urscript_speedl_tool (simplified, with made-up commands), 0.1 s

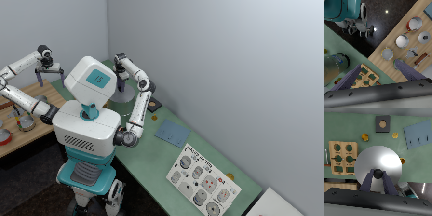R -151 1237 1349, 0 100 1, 61 1 -79, 32. L -579 1180 1267, 0 100 0, -100 0 -5, 128. Base. Camera 1586, 8 72 69, 99 -11 0

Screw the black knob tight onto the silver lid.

right: speedl(in_tool([0.007, -0.001, -0.007, -0.02, 0.04, 0.22]), a=5)
right: rq_move(207)
left: speedl(in_tool([0.000, 0.000, 0.000, 0.00, 0.00, 0.00]), a=5)
left: rq_move(0)
set_base([0.000, 0.000, 0.00])
